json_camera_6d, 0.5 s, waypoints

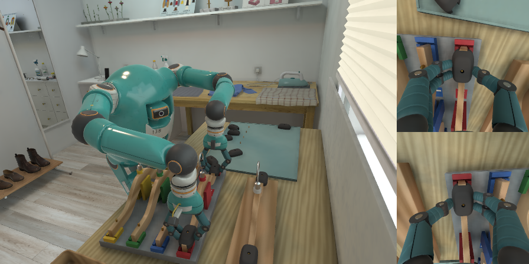R -28 271 640, 4 89 45, -96 -9 26, 32, tips 0 -24 145, 12 25 146, -12 25 146. L 64 139 927, 2 92 40, 96 10 -26, 32, tips 0 24 144, 12 -25 146, -12 -25 146. Base. Camera 563, -7 -91 -40
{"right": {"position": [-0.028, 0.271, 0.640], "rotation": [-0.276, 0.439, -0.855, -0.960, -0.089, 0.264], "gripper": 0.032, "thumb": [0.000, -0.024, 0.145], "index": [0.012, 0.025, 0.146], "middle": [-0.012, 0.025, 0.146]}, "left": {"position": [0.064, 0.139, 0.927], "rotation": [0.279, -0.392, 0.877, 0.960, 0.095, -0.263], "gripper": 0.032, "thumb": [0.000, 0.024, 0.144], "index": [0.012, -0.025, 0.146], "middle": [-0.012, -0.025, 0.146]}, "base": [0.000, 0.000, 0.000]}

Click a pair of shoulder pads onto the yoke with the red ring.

{"right": {"position": [-0.028, 0.278, 0.643], "rotation": [-0.276, 0.439, -0.855, -0.960, -0.090, 0.264], "gripper": 0.017, "thumb": [0.000, 0.013, 0.124], "index": [0.012, -0.007, 0.132], "middle": [-0.012, -0.007, 0.132]}, "left": {"position": [0.064, 0.146, 0.930], "rotation": [0.279, -0.392, 0.877, 0.960, 0.096, -0.263], "gripper": 0.017, "thumb": [0.000, -0.012, 0.125], "index": [0.012, 0.006, 0.133], "middle": [-0.012, 0.006, 0.133]}, "base": [0.000, 0.000, 0.000]}
